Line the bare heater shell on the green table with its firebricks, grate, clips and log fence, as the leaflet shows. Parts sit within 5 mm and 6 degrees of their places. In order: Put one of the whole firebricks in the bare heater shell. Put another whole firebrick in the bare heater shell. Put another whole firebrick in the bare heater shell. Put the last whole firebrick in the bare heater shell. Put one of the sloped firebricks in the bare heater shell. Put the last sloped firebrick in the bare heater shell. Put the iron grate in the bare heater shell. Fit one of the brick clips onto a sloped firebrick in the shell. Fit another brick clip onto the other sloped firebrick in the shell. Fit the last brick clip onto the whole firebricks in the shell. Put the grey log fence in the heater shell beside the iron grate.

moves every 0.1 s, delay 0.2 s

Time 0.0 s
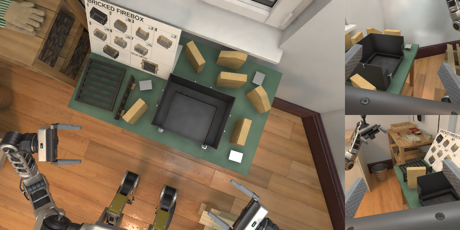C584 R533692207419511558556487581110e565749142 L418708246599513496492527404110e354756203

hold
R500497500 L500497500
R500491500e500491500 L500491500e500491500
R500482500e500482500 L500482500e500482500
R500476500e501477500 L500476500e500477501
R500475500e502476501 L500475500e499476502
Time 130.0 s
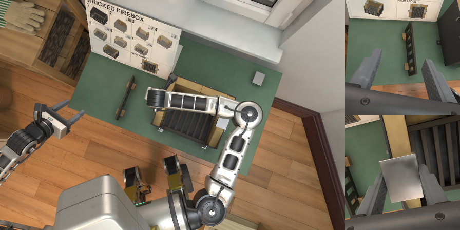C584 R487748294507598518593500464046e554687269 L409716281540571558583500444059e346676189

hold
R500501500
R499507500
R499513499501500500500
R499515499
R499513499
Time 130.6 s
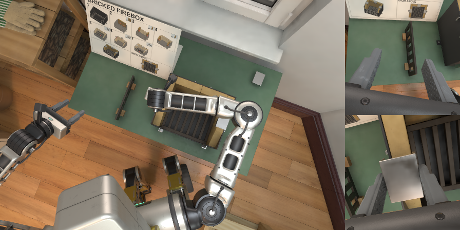C584 R487751294507598518593500464046e554688269 L409716281540571558583500444059e346675189

R499512500
R500511500
R500510500
R500509500
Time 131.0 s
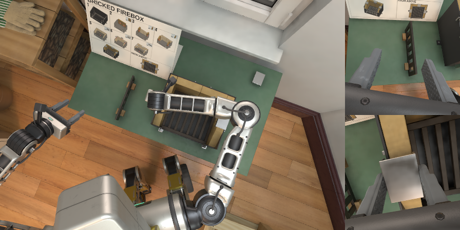C584 R487757294507598519593500464046e553691270 L409716281540571558583500444059e346675189

R500505500
hold
hold
R500501500500500500514
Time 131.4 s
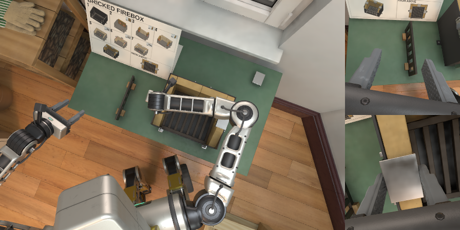C584 R487759294507598519593500464046e553692270 L409716281540571558583500444059e346675189

R500501500500500500512
hold
hold
R500496500
R501488500
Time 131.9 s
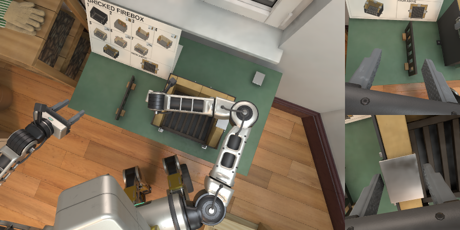C584 R487759294507598519593500464058e553692270 L409716281540571558583500444059e346676189

R505479502501500499500
R512474503502500499505e510484496 Le500501500
R524477506503500499503
R540485510505500498500
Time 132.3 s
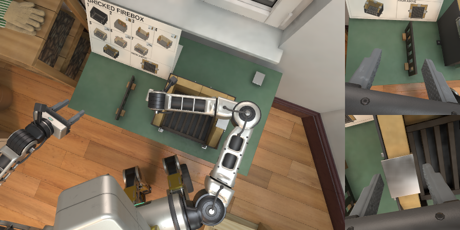C584 R491750295508597521593500464062e555688269 L409716281540571558583500444059e346676189

R550493513506501497500
R554498514506501497500
R554500514506501497503
R553501513507500497500
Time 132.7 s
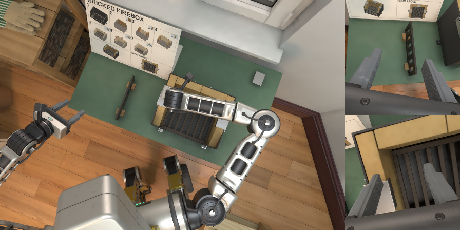C584 R509747300511595528593500463061e570686260 L409716281540571558583500444059e346676189

R553501513507500497500
R553500513507501497500
R554501514507501497503
R553503514507501497500
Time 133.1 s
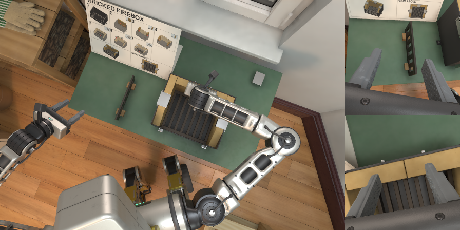C584 R532748305515592537593500463064e584688246 L409716281540571558583500444059e346676189

R553507513506501497500
R552510513506501497500
R551514513507500497503
R550517513507500497500
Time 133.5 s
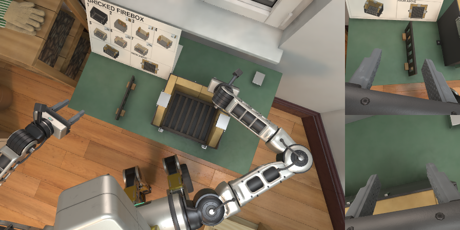C584 R555751311519587545592500462067e591690233 L409716281540571558583500444059e346676189

R549520512506501498500
R547523511506501498500
R545526511506501497503
R544529511506500497500
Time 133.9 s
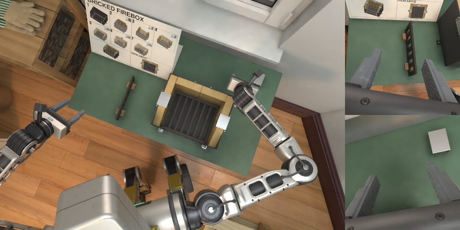C584 R578760317523581554592500461073e594690227 L409716281540571558583500444059e346676189

R541531510505500498500
R538532509505501498500
R530527508504501499500
R520519505503500499500
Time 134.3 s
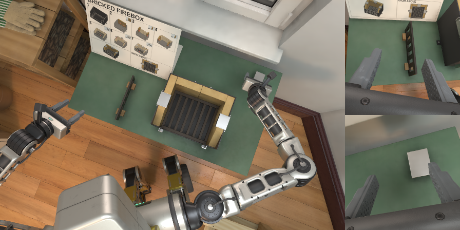C584 R596774321526576560592500460073e593692229 L409716281540571558583500444059e346676189

R510510503502500499504
R503504501e499499505
R501501501500500500497
R500499501
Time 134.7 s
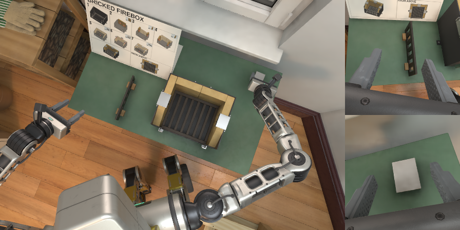C584 R600777323527574561592500460076e592693231 L409716281540571558583500444059e346676189

hold
hold
hold
R501508503500500500496
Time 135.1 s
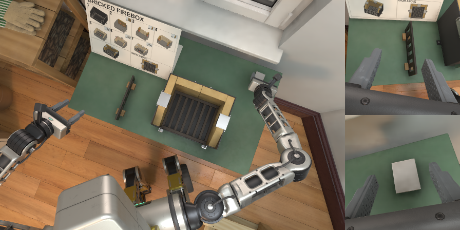C584 R600777323526575561592500461074e592693232 L409716281540571558583500444059e346676189

R503515507500500500493
R503521509
R503523508
R502521505
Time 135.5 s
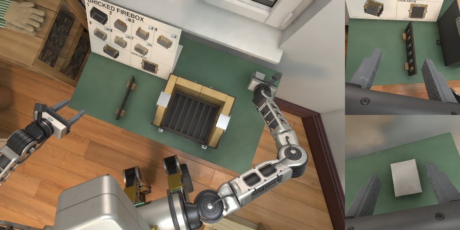C584 R601783325526575561592500461067e589695236 L409716281540571558583500444059e346676189

R501517502
R500513500e494504509
R500510500e495503507
R500505500
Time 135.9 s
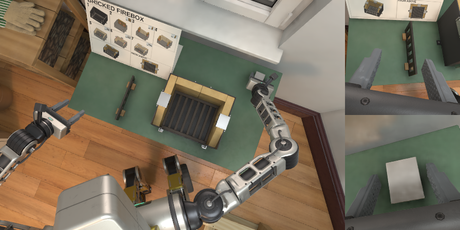C584 R601791326526575561592500461067e586699241 L409716281540571558583500444059e346676189

hold
hold
R500500500500500500460
R500500500500500500460
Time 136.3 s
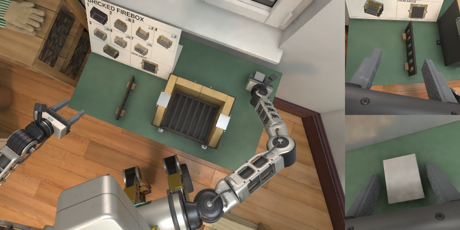C584 R601792326526575561592500461067e585700242 L409716281540571558583500444059e346676189

R500500500500500500460
R499500500500500500460
R500500500500500500490
R500500500500500500490
R500500500500500500490
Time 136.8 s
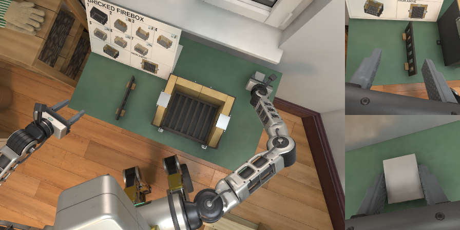C584 R601792326526574561592500461046e586700242 L409716281540571558583500444059e346676189

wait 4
R500490501
R497478500500499500500
R486466497500492500500
R473460494500484500500
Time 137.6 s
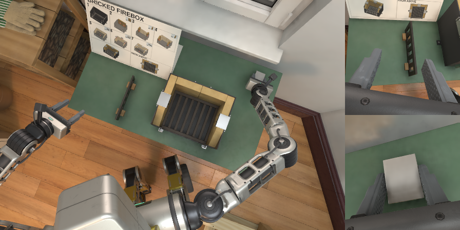C584 R601788326526575561592500461046e587697240 L409716281540572558583500444059e346676189

R466457493500479500500
R462458493501477501500
R459459492501475501500
R458460491500474500500
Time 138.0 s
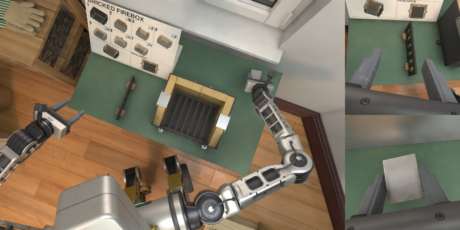C584 R587770323508574566599500488046e594691227 L409716281540571558583500444059e346676189

R456462490500473500500
R453465490500472500500
R452470489500471500500
R451475488500470500500
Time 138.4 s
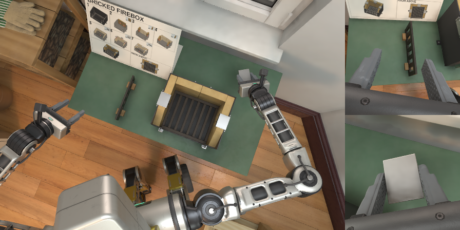C584 R569754319483575564596500526046e597690218 L409716281540571558583500444059e346676189

R451483487500470501500
R451489486500470501500
R452495486500470500500
R453499486500471500500
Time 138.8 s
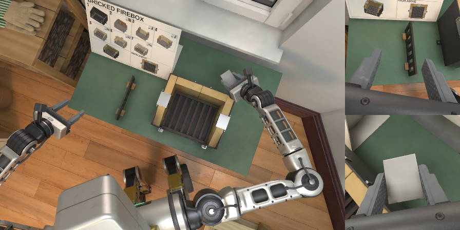C584 R548747313457574551576500565046e596689219 L409716281540571558583500444059e346676189

R457502486500473500500
R462502487500476500500
R473502491500482501500
R485501495500489501500
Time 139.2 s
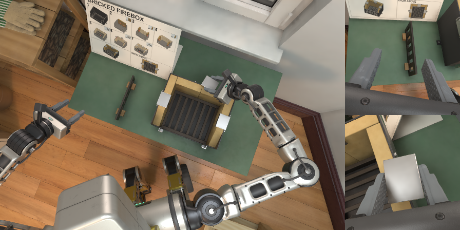C584 R530747307441575530545500589046e594690228 L409716281540571558583500444059e346676189

R494500497
hold
R500500500
hold
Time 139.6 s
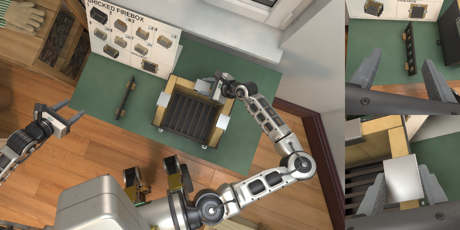C584 R525747306437574524536500593046e593690230 L409716281540571558583500444059e346676189

hold
hold
R501507500500500499500
R501514500
R501515499
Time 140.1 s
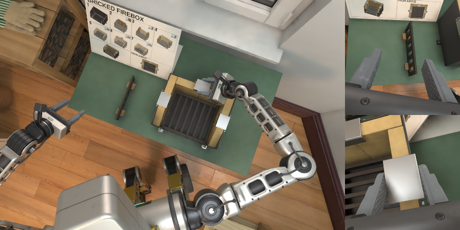C584 R526748306438574524536500593046e593690231 L409716281540571558583500444059e346676189

R501513499
R500511500
R500511500
R500510500
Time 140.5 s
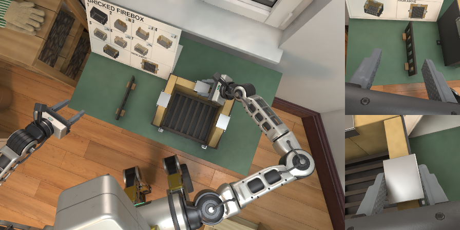C584 R526754306438575524536500593046e592691232 L409716281540571558583500444059e346676189

R500509500
R500505500
hold
hold
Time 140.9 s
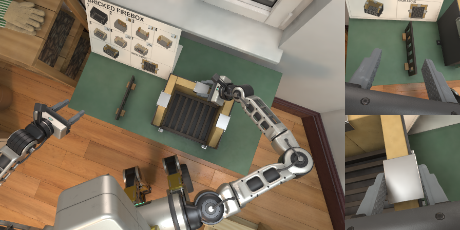C584 R526758306438575524536500593046e591691233 L409716281540571558583500444059e346676189

R500501500500500499514 L507507504500498500503
R500500500500500499512 L516515509499496501494
R500492500 L526524515498494501500
R500481501 L532530520498493501496
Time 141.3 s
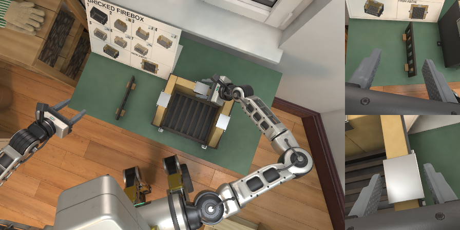C584 R526758306439575524536500593058e591691233 L413721283537572558585500447053e348675193

R501469505500500501500 L536534521498492501500
R502460509500501501500 L536535522498491502496
R504451512500502502500 L535534521498491502500e530510545
R504446513501502502505 L533530519498492501500e532511540
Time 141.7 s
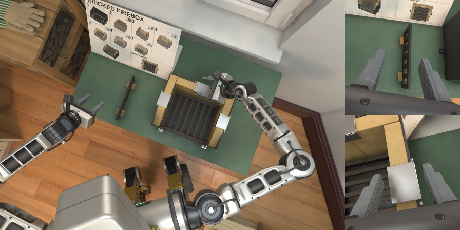C584 R526746308438575525537500593058e592690231 L426733291530575559590500456045e357677212

R504445514501502502500 L525523515499494500500
R503449513500502502500 L516515510500496500500
R501461510500502501497 L507506504500497500500
R501475506 L502502501500499500503
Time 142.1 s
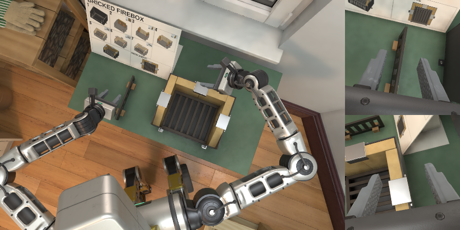C584 R528721314437572528540500592063e592688232 L438744298523576560593500464045e368682225

R500488503
L499500500500500500497
R500500500
hold
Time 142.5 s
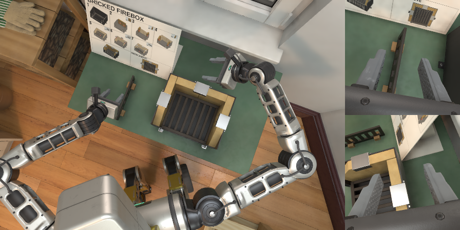C584 R528716315437572528541500591060e591687234 L438744298523576560594499465044e368682226

hold
hold
L501510501
L501520503500501501496
L502530504
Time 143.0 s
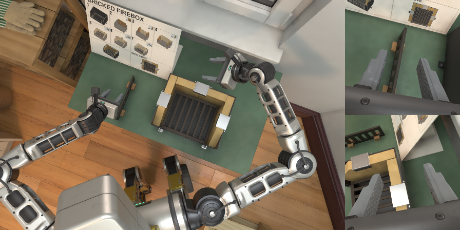C584 R528716315437572528540500591060e591687234 L438745298523576561594500465044e368683226

Re500499500 L502535504500500500495e507520506
L501538504e508522506
L502537505e508523505
L502535504e507523503
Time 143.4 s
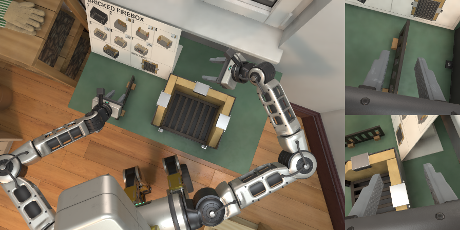C584 R528716315437572528541500591060e591687234 L439760300523577560594500465038e371691229

L501531503e507522502
L500525501e505516501
L500519500500501500503e503512500
L501514500e503510500
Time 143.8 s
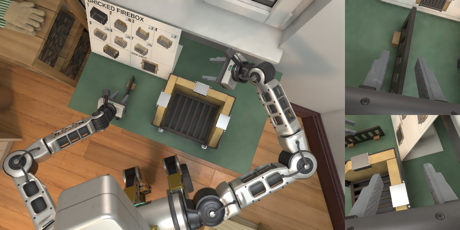C584 R528716315437572528541500591060e591687234 L439774301523577560593500464038e374700230

L500512500500500500496e503508500
L500507500
hold
hold
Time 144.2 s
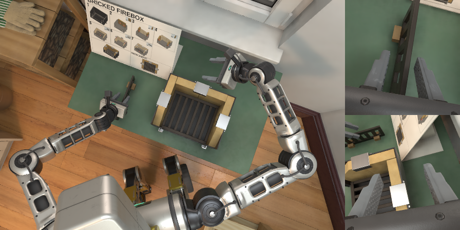C584 R528716315437572528541500591060e591687234 L439778301523577560593500464036e375703230

L500499500500500500464
hold
L500500500
hold
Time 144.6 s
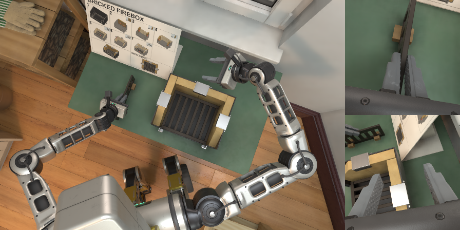C584 R528716315437572528540500591060e591687234 L439778302523577560593500464008e375703230

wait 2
L501489500
L502477499
L505462499501503500500
L510453494501506500500e494470500
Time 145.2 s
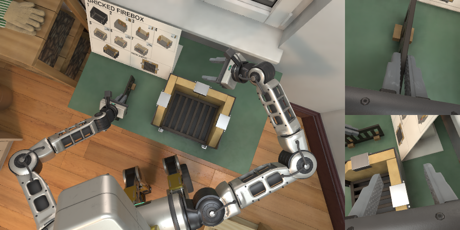C584 R528716315437572528541500591060e591687234 L439773301523577559593500464008e374701230

L518449489501511499500e495463500
L524449484501516499500e497461498
L527450482501518500500e501463499
L529448481501518500500e501464497
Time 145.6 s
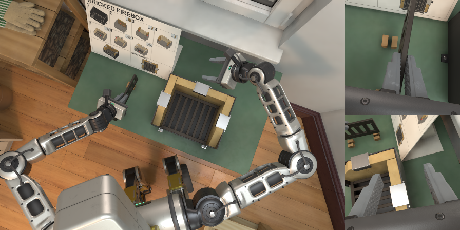C584 R528716315437572528541500591060e591687234 L446756296532577555587500450008e372687230

L532451479501519499500e505467498
L535456477501522499500
L540467473501525499500
L544477469501528499500
